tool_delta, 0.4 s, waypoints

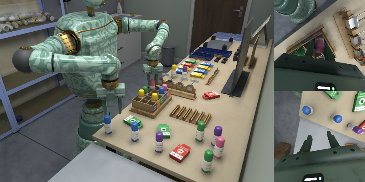R -111 510 769, 0 100 1, 100 0 7, 51. L 85 594 1199, 0 100 0, 97 0 23, 31. Base. Camera 697, -1 48 88, 100 2 0

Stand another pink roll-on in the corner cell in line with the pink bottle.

R500500500 L500500511500500500495 B500500500
